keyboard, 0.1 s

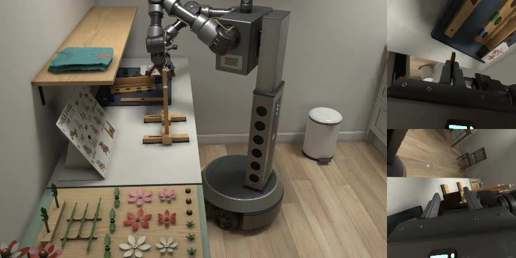R -106 757 1900, 48 43 -77, -3 -87 -50, 56. L -147 792 1884, 12 83 54, -48 -43 76, 7. Base. Camera 1734, 0 51 86, 100 -1 0

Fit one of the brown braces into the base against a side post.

R> a1 r1 w1 L> x7
